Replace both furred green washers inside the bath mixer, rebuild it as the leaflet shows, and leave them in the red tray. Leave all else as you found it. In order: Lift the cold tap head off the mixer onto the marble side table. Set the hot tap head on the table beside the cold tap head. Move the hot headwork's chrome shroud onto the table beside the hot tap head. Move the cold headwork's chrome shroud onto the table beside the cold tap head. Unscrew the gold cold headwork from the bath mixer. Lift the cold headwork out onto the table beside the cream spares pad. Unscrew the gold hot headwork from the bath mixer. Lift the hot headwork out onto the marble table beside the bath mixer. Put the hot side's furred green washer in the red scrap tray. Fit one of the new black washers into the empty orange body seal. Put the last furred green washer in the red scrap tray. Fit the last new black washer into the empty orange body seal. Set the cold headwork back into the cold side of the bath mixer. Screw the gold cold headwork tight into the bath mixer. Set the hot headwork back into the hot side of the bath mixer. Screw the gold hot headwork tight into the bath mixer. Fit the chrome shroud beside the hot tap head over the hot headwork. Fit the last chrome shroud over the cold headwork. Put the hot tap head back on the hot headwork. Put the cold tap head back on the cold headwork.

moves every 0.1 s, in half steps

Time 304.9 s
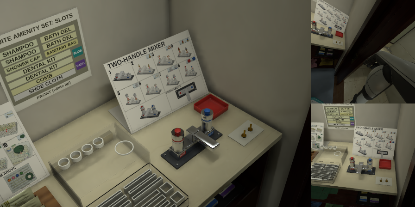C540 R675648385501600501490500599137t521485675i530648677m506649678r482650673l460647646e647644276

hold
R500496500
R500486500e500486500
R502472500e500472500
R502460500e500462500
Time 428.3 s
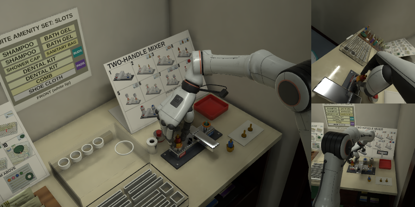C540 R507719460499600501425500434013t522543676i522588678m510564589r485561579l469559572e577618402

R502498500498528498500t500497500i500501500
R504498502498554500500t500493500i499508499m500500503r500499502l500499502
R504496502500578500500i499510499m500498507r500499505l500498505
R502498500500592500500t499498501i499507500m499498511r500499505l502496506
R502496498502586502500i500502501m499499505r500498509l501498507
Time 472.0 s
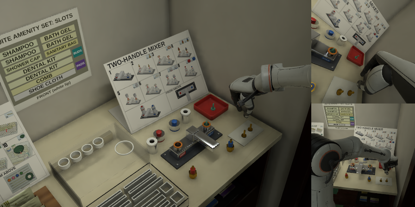C540 R573720498516598512453497588007t521546677i522586679m509562606r486557594l469555584e599605377

R528500470500474494500
R528500470500474494500
R524498474500476496500
R520498478500480496500
R511500487
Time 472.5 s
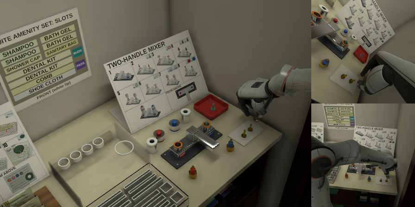C540 R580720491518597517434499575007t521546677i522586679m509562606r486557594l469555584e601604371

hold
hold
hold
R500502498
R500520496
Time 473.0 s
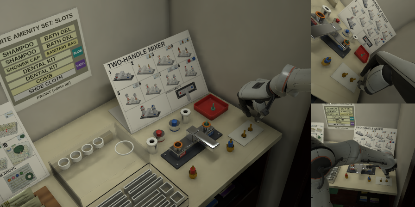C540 R580720491518597516434500575007t521546677i522586679m509562606r486557594l469555584e601604371

R498538494
R498544496
R498538498
R500520498
hold
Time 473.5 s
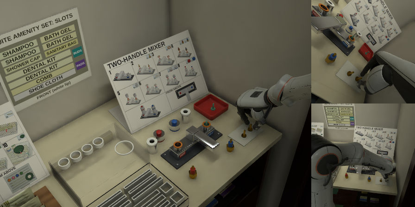C540 R580730490518597516434500575007t521546677i522586679m509562606r486557594l469555584e601605376

hold
hold
R500500500t500504500i500495500
Rt500506500i501493500
Rt500506500i501493500
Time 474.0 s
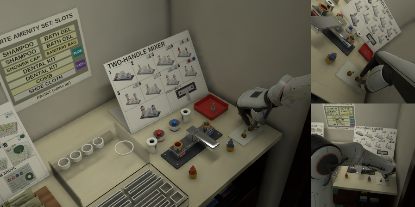C540 R580730490518597516434500575000t521551677i523581679m509562606r486557594l469555584e601605376

Rt500505500i501493500
Rt500505500i501493500
Rt500502499i500496498l501500500
Rt501504498i501494497m500500497r500500498l501501498
Ri501496498m500499495r500500496l501501497
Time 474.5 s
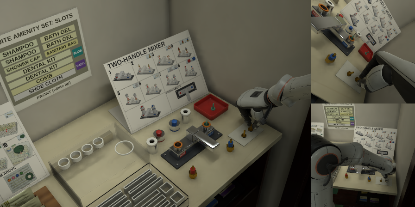C540 R580729490518597516434500575000t521550677i524574678m509562604r486557592l470556583e601605376

Rr500500496l501500496
Rm500500496r500500496l500501497
hold
Rm500501497r500501497l500501498
hold
R500496498
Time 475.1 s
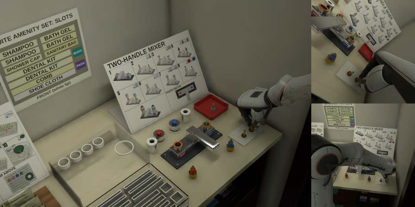C540 R580729490518597516434500575000t521550677i524573678m509563597r486558586l469557578e601605376

R500474498
R500446500
R498418498
R490408495
R463414485
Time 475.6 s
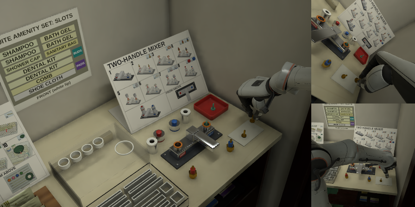C540 R578714490518597517434499575000t521550677i524573678m509563597r486558586l469557578e602603366

R436438475
R415466466
R407488463
R405498463
R403498461
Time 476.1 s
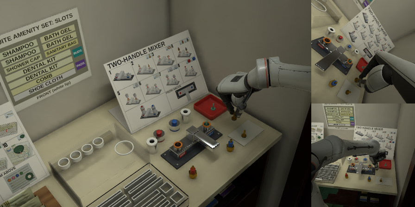C540 R557705481519597517434500575000t521550677i524573678m509563597r486558586l469557578e602603359

R403500459
R405500461
R405500463
R403500461
R405500461
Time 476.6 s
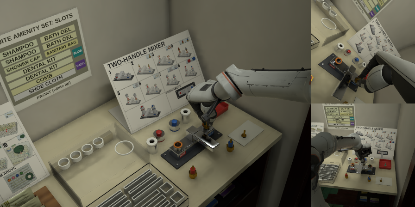C540 R530705471519597517434500575000t521550677i524573678m509563597r486558586l469557578e600603362

R405500461
R407504463
R413512464
R442526474
R473536486
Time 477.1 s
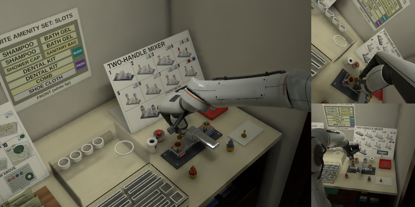C540 R507708461519597516434500575000t521550677i524573678m509563597r486558586l469557578e592604368

R494526496
hold
R504498500
hold
hold
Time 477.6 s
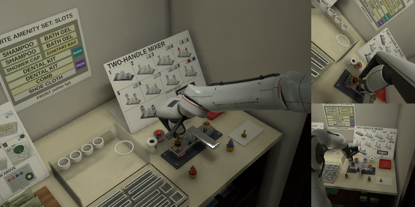C540 R506712461518597516434500575000t521550677i524573678m509563597r486558586l469557578e591604369

hold
hold
R502498502
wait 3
R502500500
R502504500
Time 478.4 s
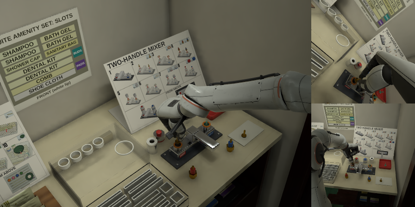C540 R506712461518597516434500575000t521550677i524573678m509563597r486558586l469557578e591604369

R502508500
R502510498
R502510498
R502508500
R502508500
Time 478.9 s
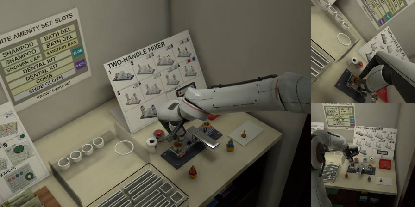C540 R506715461518597516434500575000t521550677i524573678m509563597r486558586l469557578e590605369

R502510500
R502510500
R502508500
R502508500
R502508498
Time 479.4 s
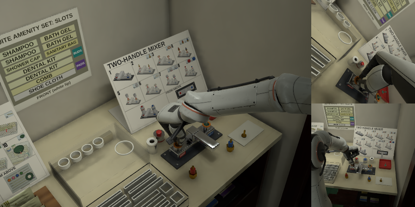C540 R506718461518597516434500575000t521550677i524573678m509563597r486558586l469557578e589605370

R502508498
R502508500
R502510500
R502498500
hold
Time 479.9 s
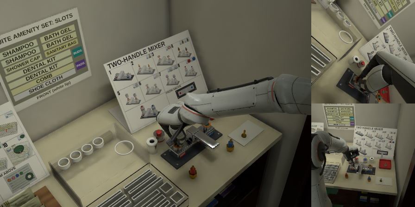C540 R506719461518597516434500575000t521549677i524573678m509563597r486558586l469557578e588605371

hold
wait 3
R502498500
R502496500t501506499
Rt501502499
Rt500499500i500501500
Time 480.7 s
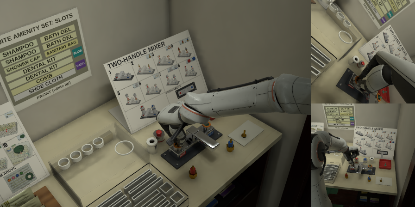C540 R506719461518597516434500575000t521548678i524572678m509563597r486558586l469557578e589605371

Ri500502501
Rt500500499i499504501
Rt500499499i499505501
Rt500496499i498509501m500500501r500500501l500500501
Rt500494500i497522502m500499505r500500503l501499503
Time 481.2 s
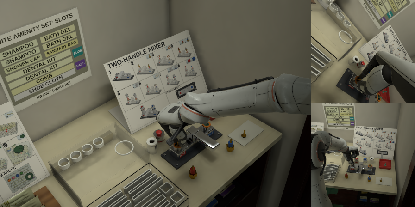C540 R506719461518597516434500575004t521544677i523575679m509562598r486558587l469557579e589605371

Rt500497500m500499506l501498504
Rt501501500i500506498m500500505r500500503l501498504
Rt501504500i501496498m499500503r500500503l500500503
Rt500505500r500500503l500500502
Rt500505500r500500503
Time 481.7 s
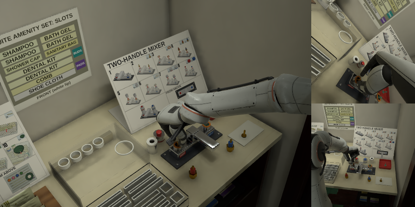C540 R506719461518597516434500575006t521546677i523586678m509562605r486558593l469555584e589605371

Ri500499500m500500501r500499502
hold
R502496500
R504476502
R508452505
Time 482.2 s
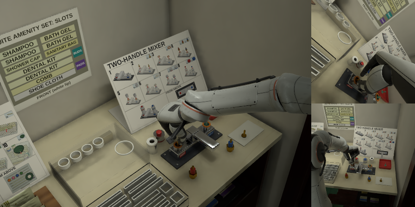C540 R506715462518597516434500575004t522548677i523585678m509562606r486557594l469555584e589605370

R532448526494500504500
R562464549491500511500
R579478566489500513500
R581492566489500513500
R579498566489500513500
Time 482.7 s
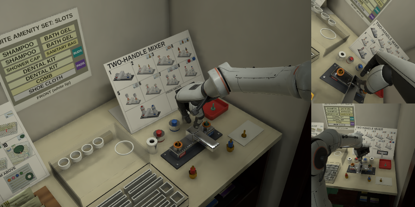C540 R523709476509599507433500575004t522548677i523585678m509562606r486557594l470555584e595604369

R581498568489500513500
R571498561491500513500
R558500548493500509500
R538500531496500504500
R517498513
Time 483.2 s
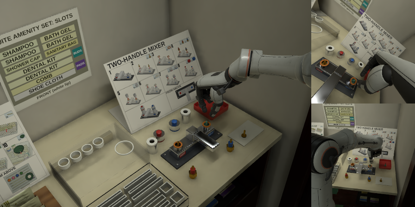C540 R537709488500600500433500574004t522548677i523585678m509562606r486557594l470555584e596605377

R504498502500502500500
hold
hold
hold
hold
R502500496
